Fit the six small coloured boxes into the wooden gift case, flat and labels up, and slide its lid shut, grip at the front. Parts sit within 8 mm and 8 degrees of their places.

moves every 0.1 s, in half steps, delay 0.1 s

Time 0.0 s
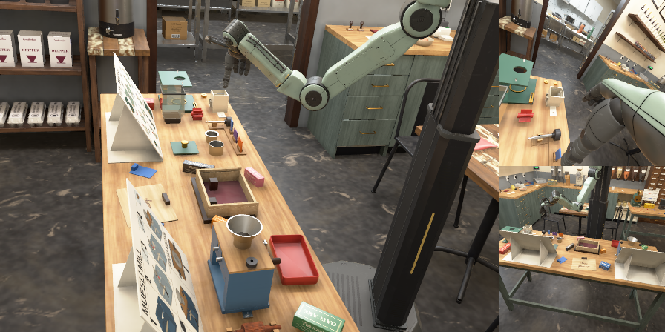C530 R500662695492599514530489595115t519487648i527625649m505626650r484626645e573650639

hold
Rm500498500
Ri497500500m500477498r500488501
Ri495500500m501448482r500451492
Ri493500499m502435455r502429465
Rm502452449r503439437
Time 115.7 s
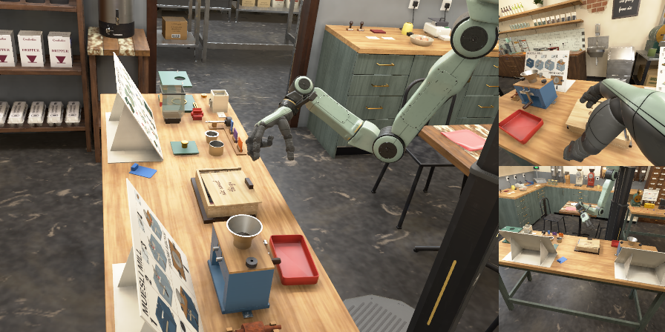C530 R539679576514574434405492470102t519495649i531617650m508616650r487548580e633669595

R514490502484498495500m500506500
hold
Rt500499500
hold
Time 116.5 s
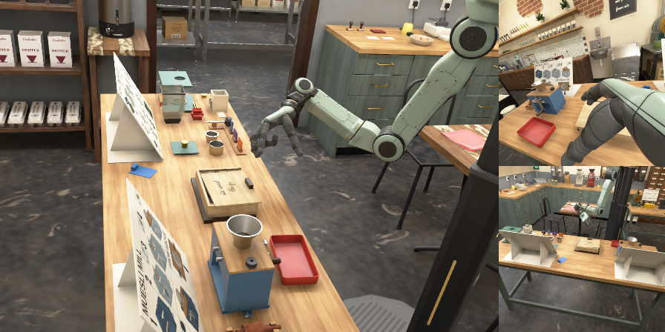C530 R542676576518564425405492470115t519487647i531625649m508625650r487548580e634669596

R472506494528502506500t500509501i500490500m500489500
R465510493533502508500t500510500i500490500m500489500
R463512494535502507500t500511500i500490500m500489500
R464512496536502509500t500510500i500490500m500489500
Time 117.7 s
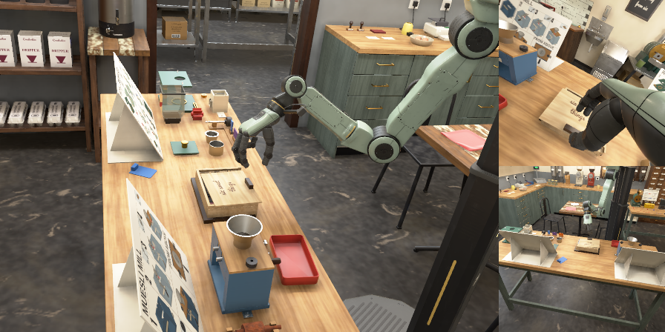C530 R523687576504598482405499469045t519522649i531585650m508587650r487548580e625667588

R496530496513500504500t500502499i500496499m500497499
R499528498508500503500t501510498i499493498m500492498r500501498
R500516500t500501500i500500499m500498500r500501500
Rt500503500i500499500m500499500
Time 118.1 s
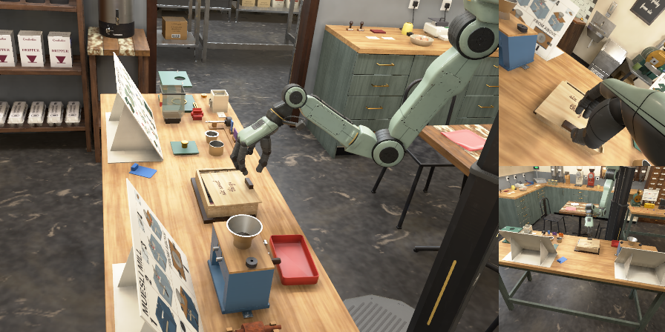C530 R522693575501600494405500469030t520530648i531578650m508580649r487548579e628668585

Rt500509498i500497500m500496499r500500498
Rt500499500i500502501m500501500r500499501
R500502500t500499501
R500516500
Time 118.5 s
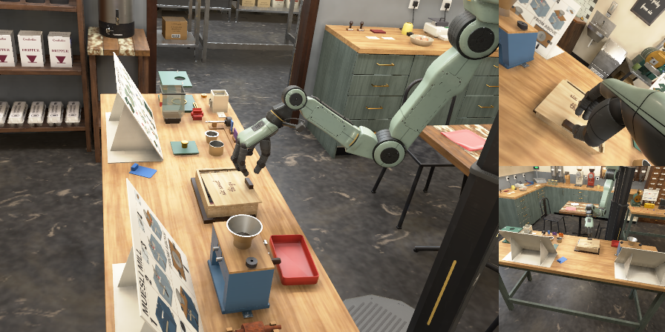C530 R522694575501600495405499469019t520538647i530575649m508576649r487549578e628668585

R501532502
R501536502
R500534500t500503500i500498500m500499501
R500528500t500506500i500494500m500496501
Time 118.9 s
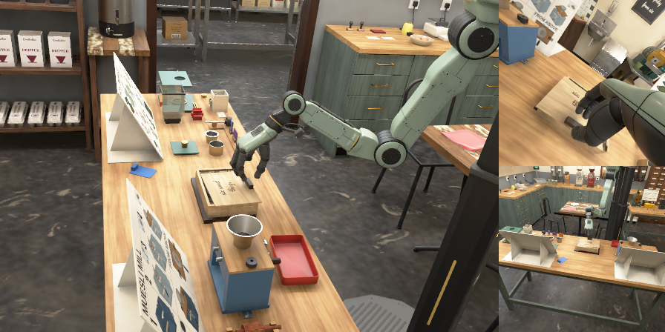C530 R522699575501600495405499469027t520533649i531580650m508579649r487548580e630669585

R500524500t500506500m500495500
R500512500t500505500i500494500m500494500
R500504500t500505500i500494500m500494500
Rt500505500i500494500m500495500
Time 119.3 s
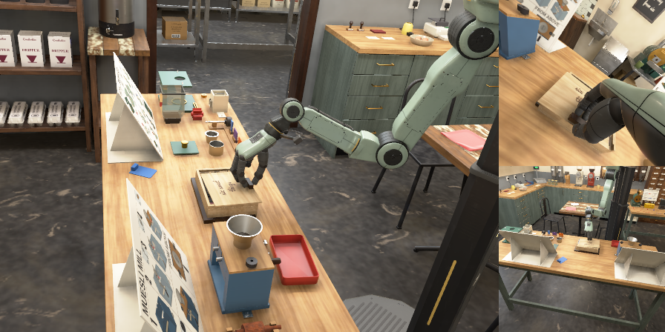C530 R522704575501600495405499469016t520539649i531574650m508575650r487548580e631670585

Rt500505500i500496500m500494500
Rt500505498i499496498m500497498r500500499
Rt501516494i498491496m499493496r500500497
Rt503527489i498487494m499488493r500500496
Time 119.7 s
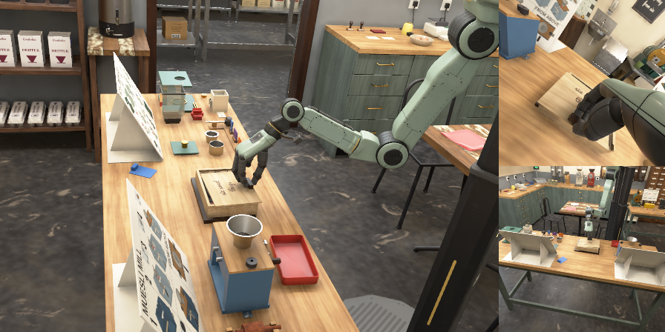C530 R522704575501600495405499469011t520541650i531571651m508571651r487548580e631669585

Rt503530488i498485495m499487494
R500496500r500500496
R500480500503500501500
R503466501504500500500r500500497
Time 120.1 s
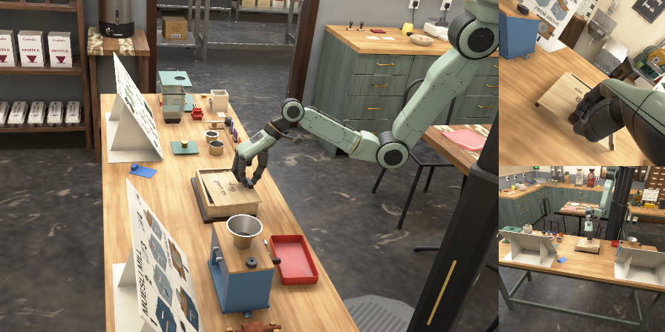C530 R522704575501600495405499469008t520542648i531569650m508570650r487548576e631670585

R518468504504500500500r500501497
R536478509504502500500
R558490518t504528489r500501497
R575498525502502499500
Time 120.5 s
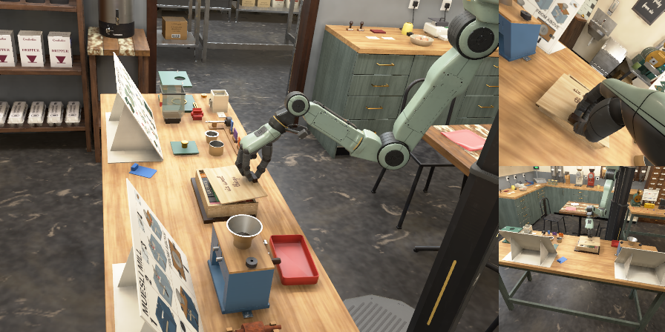C530 R526698577500600498405500470008t519543648i532569650m508570650r487549572e633670584

R583500528r500501497
R585502527500502500500
R582502526
R577504524502502499500i496485494r500502499
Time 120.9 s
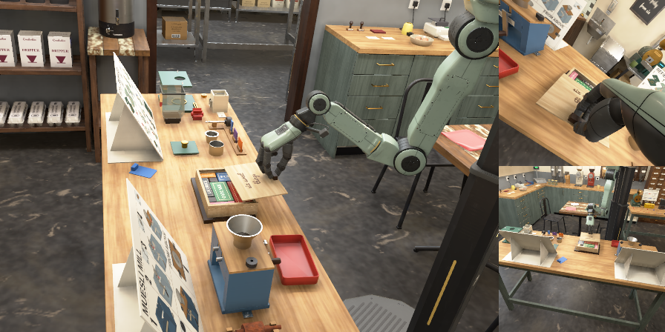C530 R543698582500600499404499471008t519543648i532569650m508570650r487550569e649674584

R559506520
R540508513
R519506506
R504506503
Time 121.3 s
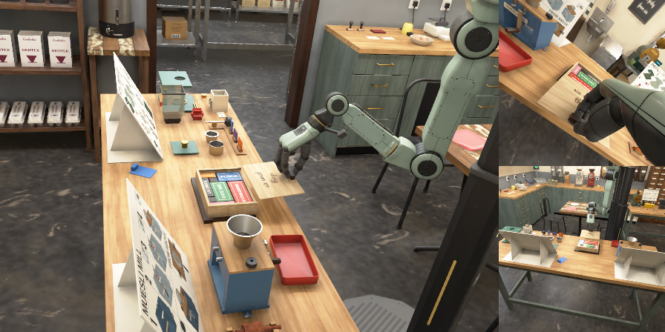C530 R556699587499600500404499472008t519543648i530570650m508570650r487552568e661675582

hold
R500500500
hold
hold
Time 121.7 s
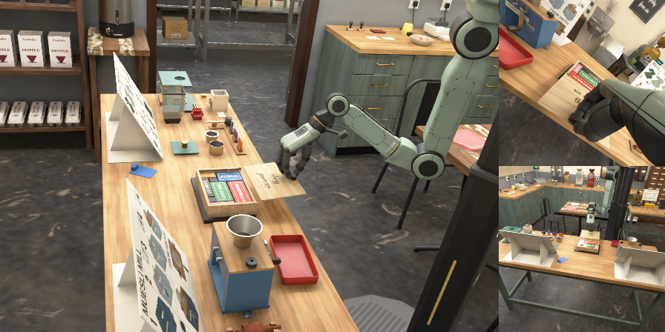C530 R557699587500600500404500472008t519543648i530570650m508570650r487552568e662675582

R500510500498504505500
R501520502498504510500
R500520500498504510500
R497514499
